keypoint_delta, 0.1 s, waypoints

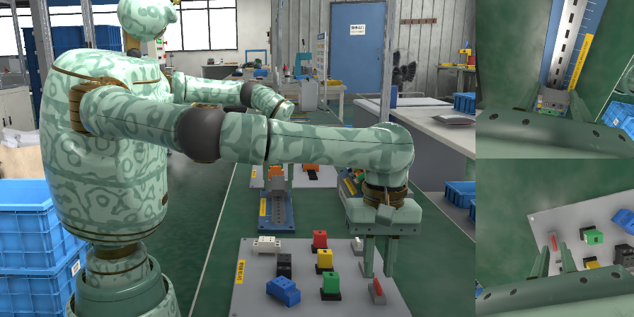R 230 370 632, -1 100 0, -100 -1 8, 21. L 103 372 1101, 0 100 0, -100 0 8, 55. Base. Camera 427, -1 26 97, 100 3 0

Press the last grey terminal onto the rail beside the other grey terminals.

R500500500500500500500500500 L501522501507500499487501501 B500500500
